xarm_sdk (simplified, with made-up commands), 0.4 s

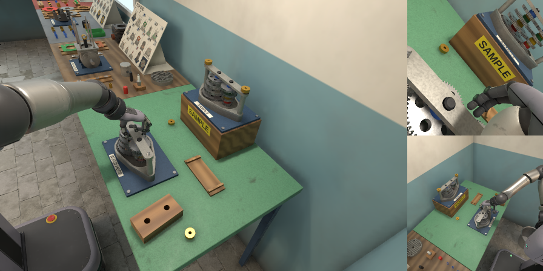R 461 -124 125, -1 0 -100, 100 -2 -1, 42, tips 13 12 105, 20 67 105, 6 66 105, -8 34 54. Base. Camera 301 -685 636, 46 59 -67, 84 -54 10
arm.set_servo_cartesian([460.6, -123.6, 125.4, -179.2, -0.1, 88.9])
arm.set_gripper_position(446)
arm.move_thumb(12.6, 11.7, 104.5)
arm.move_index(19.9, 66.7, 105.4)
arm.move_middle(5.8, 66.3, 105.3)
arm.move_ring(-8.2, 33.7, 54.3)
base.move(0.0, 0.0, 0.0)

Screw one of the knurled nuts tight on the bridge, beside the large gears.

arm.set_servo_cartesian([461.3, -123.1, 147.8, -179.2, -0.1, 88.9])
arm.set_gripper_position(430)
arm.move_thumb(12.4, 11.9, 104.5)
arm.move_index(19.8, 65.7, 105.4)
arm.move_middle(5.8, 66.4, 105.3)
arm.move_ring(-8.2, 33.7, 55.3)
base.move(0.2, -0.1, 0.0)
